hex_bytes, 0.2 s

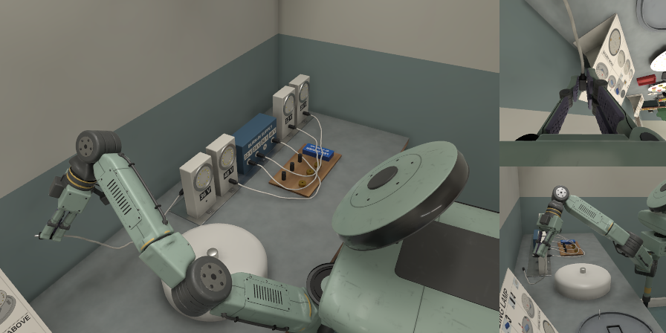R -480 664 667, -58 79 -20, 33 0 -94, 13. Base. Camera 976, -2 60 80, 100 4 0

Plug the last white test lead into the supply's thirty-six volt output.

6FF9A57098A07448B8FFF800800800
